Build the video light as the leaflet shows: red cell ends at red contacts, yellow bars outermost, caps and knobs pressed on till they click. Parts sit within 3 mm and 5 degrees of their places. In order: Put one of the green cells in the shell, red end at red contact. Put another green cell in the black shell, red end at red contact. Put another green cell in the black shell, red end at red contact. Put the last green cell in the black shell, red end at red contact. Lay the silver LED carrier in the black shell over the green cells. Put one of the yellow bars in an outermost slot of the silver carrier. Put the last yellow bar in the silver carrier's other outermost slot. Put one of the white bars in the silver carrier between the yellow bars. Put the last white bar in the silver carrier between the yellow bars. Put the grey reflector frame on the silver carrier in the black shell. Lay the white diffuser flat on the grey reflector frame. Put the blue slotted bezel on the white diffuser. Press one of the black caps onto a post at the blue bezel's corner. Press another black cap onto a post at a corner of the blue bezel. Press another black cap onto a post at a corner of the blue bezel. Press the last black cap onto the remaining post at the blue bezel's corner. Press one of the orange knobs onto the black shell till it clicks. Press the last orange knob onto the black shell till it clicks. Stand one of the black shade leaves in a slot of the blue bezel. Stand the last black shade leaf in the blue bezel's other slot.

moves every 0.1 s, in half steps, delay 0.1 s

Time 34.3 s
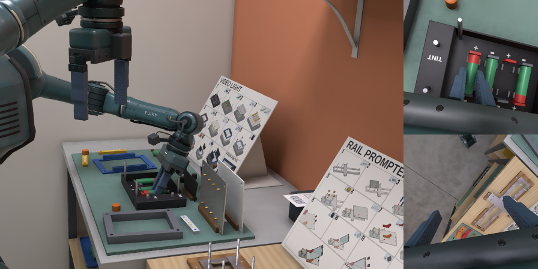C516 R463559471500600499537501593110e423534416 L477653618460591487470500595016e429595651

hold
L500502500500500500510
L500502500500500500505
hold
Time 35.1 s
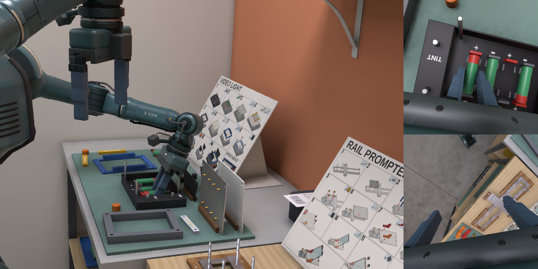C516 R463559471500600499537501593110e423534416 L477652618460591487470500595021e429594651

L494474508514472497500
L488482517521456495507
L483486529525444494500
L477486539527438493500
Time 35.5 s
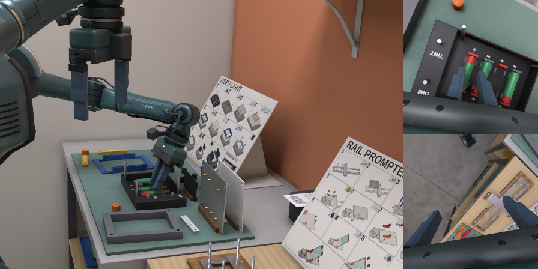C516 R463559471500600499537501593110e423534416 L476647620464593489453493588026e426592654

L474488544525436494500
L475490550523436492500
L477490555522436490500
L480492559520436489500
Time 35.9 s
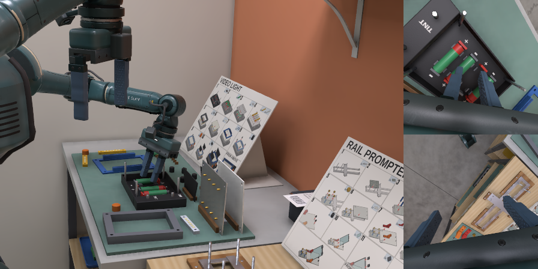C516 R463559471500600499537501593110e423534416 L471645629474596492419483556028e416588661

L481492563518436489500
L486492567516436490500
L489494571515434488500
L492494574514434488500
